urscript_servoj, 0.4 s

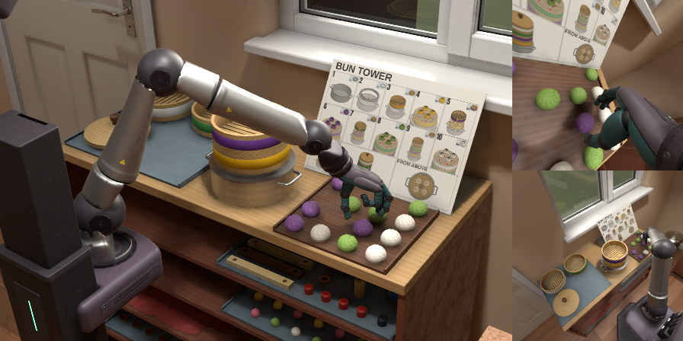R joints 40 30 -12 89 10 24 -13, 454 -444 67, -6 -6 -100, 71 -71 0, 60, tips 15 10 124, 24 84 126, 6 84 125, -10 40 66, -22 39 60. Torso joints 500. Base. Camera -808 -1115 1045, 68 52 -52, 59 -81 -5
servoj([0.7024, 0.5163, -0.2081, 1.5572, 0.1726, 0.4265, -0.2240])
rq_move(97)
set_thumb([0.015, 0.010, 0.124])
set_index([0.024, 0.084, 0.126])
set_middle([0.006, 0.084, 0.125])
set_ring([-0.010, 0.040, 0.066])
set_little([-0.022, 0.039, 0.060])
set_torso([0.500])
set_base([0.000, 0.000, 0.0000])

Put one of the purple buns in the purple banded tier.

servoj([0.7159, 0.5461, -0.1915, 1.5818, 0.1832, 0.3702, -0.2365])
rq_move(121)
set_thumb([0.015, 0.015, 0.124])
set_index([0.024, 0.080, 0.126])
set_middle([0.006, 0.079, 0.125])
set_little([-0.021, 0.039, 0.060])
